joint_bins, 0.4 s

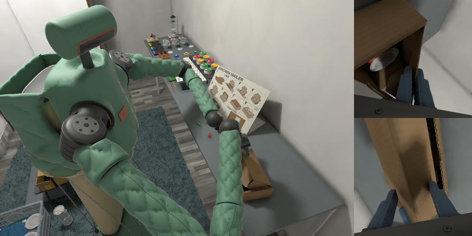R joints 63 37 -78 121 48 -90 -19, 679 -42 138, 36 6 -93, -92 -14 -37, 52. L joints 54 47 -82 123 10 -38 -4, 700 11 125, 65 -62 -45, 62 8 78, 6. Torso joints 733. Base. Camera 424 -737 989, -5 76 -65, 100 2 -5

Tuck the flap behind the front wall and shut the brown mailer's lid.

121 131 121 134 101 136 133 121 104 126 139 128 73 131 128 0 127 128 128 128
